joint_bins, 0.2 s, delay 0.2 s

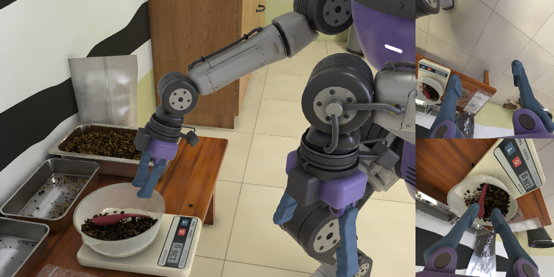R joints 1 -3 18 67 1 -44 -10, 434 -349 141, 39 -7 -92, 17 99 0, 24. L joints 17 6 -56 84 18 -89 54, 353 26 258, 0 0 -100, 0 100 0, 100. Torso joints 167. Camera 674 275 636, -46 -73 -51, -84 54 -1

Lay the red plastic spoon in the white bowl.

115 128 124 149 129 120 132 62 128 128 128 127 128 128 128 255 128
